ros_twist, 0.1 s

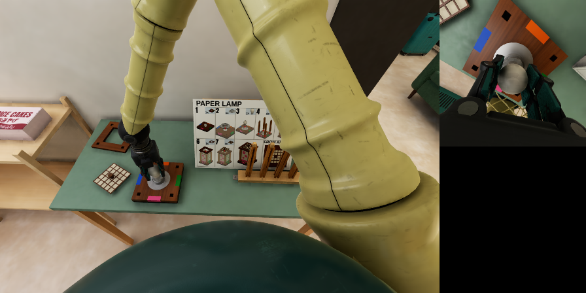R 564 124 98, -1 1 -100, 7 -100 -1, 41. Base. Head -15 52. Camera 123 -19 745, 60 -16 -78, -25 -97 0

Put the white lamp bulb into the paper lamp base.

twist: {linear: {x: 0.000, y: 0.000, z: 0.000}, angular: {x: 0.02, y: -0.01, z: -1.25}}
gripper: {position: 0.037}
cmd_vel: {linear: {x: 0.000, y: 0.000}, angular: {z: 0.00}}
head: {pan: 0.00, tilt: 0.00}
